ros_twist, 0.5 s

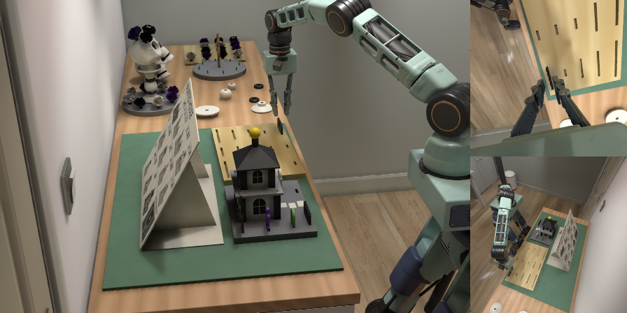R 362 -559 103, -1 0 -100, 100 4 -1, 22. Base. Camera 639 1455 918, -6 -90 -43, -100 8 -4

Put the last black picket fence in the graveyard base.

twist: {linear: {x: -0.001, y: -0.012, z: -0.010}, angular: {x: 0.00, y: 0.00, z: 0.00}}
gripper: {position: 0.022}
cmd_vel: {linear: {x: 0.000, y: 0.000}, angular: {z: 0.000}}
